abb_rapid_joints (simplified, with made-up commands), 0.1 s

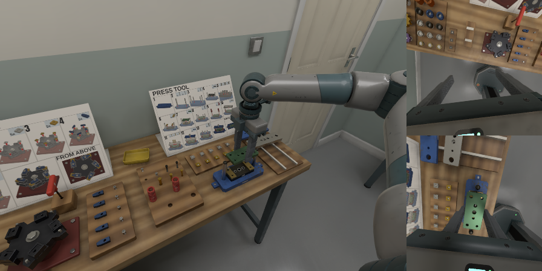R joints 103 61 -106 111 -86 84 -47, 551 -372 944, 0 -1 -100, -100 -9 0, 56. L joints 110 75 -78 128 -65 111 -98, 391 402 1125, 0 0 -100, 41 -91 0, 128. Torso joints 682. Base. Camera 134 -33 1421, 73 -31 -61, -39 -92 0
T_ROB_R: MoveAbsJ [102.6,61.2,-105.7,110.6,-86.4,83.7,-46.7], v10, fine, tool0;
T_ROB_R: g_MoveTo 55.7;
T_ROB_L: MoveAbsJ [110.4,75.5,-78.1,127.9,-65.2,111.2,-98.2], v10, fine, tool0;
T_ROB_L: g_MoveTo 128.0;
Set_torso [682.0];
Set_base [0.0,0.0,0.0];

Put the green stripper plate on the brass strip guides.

T_ROB_R: MoveAbsJ [98.6,60.9,-106.5,110.8,-89.6,80.1,-45.8], v300, fine, tool0;
T_ROB_R: g_MoveTo 45.4;
T_ROB_L: MoveAbsJ [110.4,75.6,-78.1,128.0,-65.2,111.1,-98.2], v10, fine, tool0;
